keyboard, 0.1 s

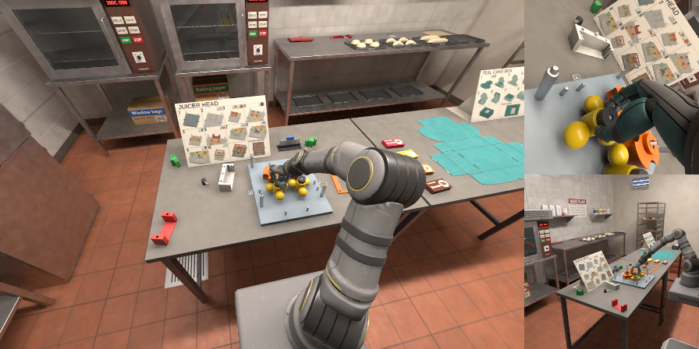R 64 622 533, 2 100 -1, -59 2 81, 31, tips 12 17 104, 18 62 105, 3 61 105. Base. Head -12 47. Camera 713, 0 73 68, 100 0 0

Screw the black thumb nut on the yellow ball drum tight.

> q2 x4 thumb 0 1 0 middle 0 1 0
